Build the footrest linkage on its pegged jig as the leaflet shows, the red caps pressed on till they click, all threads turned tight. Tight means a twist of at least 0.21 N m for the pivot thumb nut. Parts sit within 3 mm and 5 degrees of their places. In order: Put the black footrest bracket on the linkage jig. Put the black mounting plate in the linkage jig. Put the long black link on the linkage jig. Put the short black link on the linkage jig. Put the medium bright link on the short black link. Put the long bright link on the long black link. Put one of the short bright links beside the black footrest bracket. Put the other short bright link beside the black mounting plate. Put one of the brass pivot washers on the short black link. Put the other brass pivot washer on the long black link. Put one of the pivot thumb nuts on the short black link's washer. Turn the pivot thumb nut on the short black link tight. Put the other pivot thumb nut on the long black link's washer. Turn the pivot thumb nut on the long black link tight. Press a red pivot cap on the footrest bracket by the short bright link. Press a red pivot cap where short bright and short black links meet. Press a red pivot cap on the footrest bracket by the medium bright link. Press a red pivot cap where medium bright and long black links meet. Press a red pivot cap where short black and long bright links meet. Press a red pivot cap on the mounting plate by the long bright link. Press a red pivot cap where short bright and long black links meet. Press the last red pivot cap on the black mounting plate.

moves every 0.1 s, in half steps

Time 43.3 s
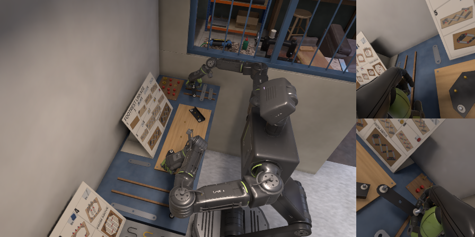C545 R536764587501600500400501500010t517529606i518564608m507544568r490541560l479540555e624705555 L501762424499600500599501513020t517477606i517429607m506457575r490460566l479461560e509707356

R485480393500488500500 L498498396499534497500
R483490390499488502500 L497498393499532497500e558484359
R484494388497488501500 L497498393500532500500e579482360
R484494388498488499500 L497498393500532500500
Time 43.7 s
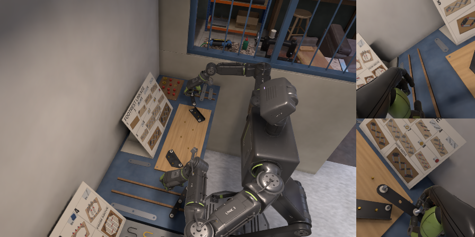C545 R532762563501600500400501492010t517529606i518564608m507544568r490541560l479540555e628703554 L500762402499600500599501488020t517477606i517429607m506457575r490460566l479461560e521704326

R484496388498488499500 L504498393501532498500
R484498388500486500500e485504505 L507498394501532498500
R483496390500486500500e478506507 L514498395500534500500
R483496390497488501500e472506507 L520500395500534500500
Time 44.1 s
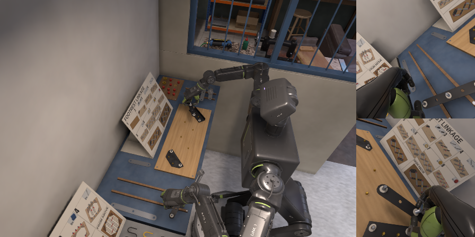C545 R528762540501600500402501482010t517529606i518564608m507544568r490541560l479540555e625704555 L502762379500600500593500464020t517477606i517429607m506457575r490460566l479461560e548704301

R482498388497488501500 L524498396500528500500
R483498390500488500500 L528498397500522500500
R483496390500488500500 L529500398500516500500
R482498390500488500500 L529504400
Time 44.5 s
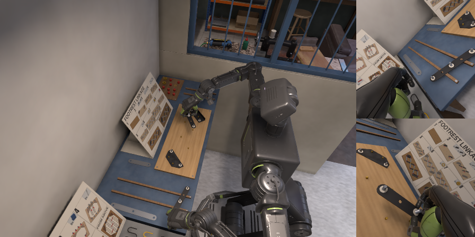C545 R524762516501600500404501474010t517529606i518564608m507544568r490541560l479540555e615705557 L508762357500600500587500451020t517477606i517429607m506457575r490460566l479461560e579706291

R481498392498488499500 L525520416
R481498392498488499500 L517540438e561506502
R483512397500488500500e408506495 L511548463
R485530404500488500500 L503544484
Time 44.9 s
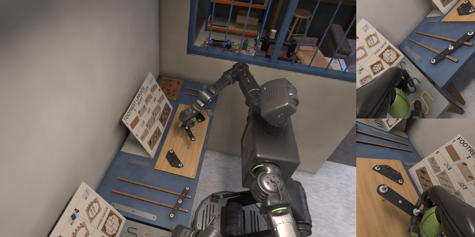C545 R520764493501600500406501465010t517529606i518564608m507544568r490541560l479540555e597707557 L512770345500600500587500451020t517477606i517429607m506457575r490460566l479461560e593707291

R488550430499488502500 L501530496
R495570460498490499500
R499566485498492499500
R503552499499494502500
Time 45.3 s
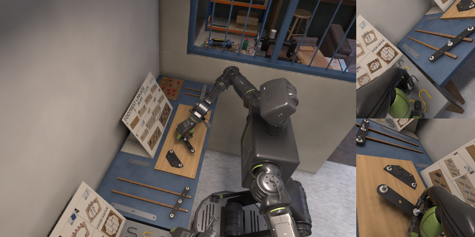C545 R519777485502600500409501459010t517529606i518564608m507544568r490541561l479540555e586712555 L512773345500600500587500451020t517477606i517429607m506457575r490460566l479461560e592706291

R502530501499496502500
R502512501
hold
hold
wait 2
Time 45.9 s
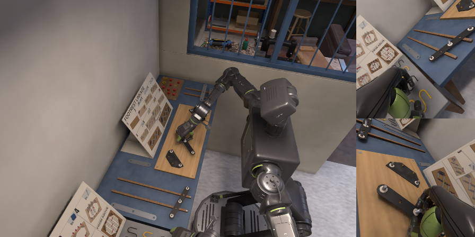C545 R519780485501600499410501457010t517529606i518564608m507544568r490541561l479540555e586714554 L512773345500600500587500451020t517477606i517429607m506457575r490460566l479461560e592706291

R499498502 L499498502
R498500506 L499500504
hold
L499500502
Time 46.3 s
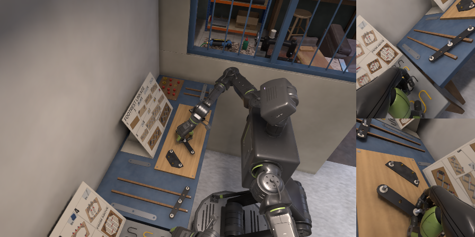C545 R519780486501600499410501457010t517529606i518564608m507544568r490541561l479540555e586714554 L511773346500600500587500451020t517477606i517429607m506457575r490460566l479461560e592706291

hold
hold
hold
R502498501504502501500
R502498501505502504500
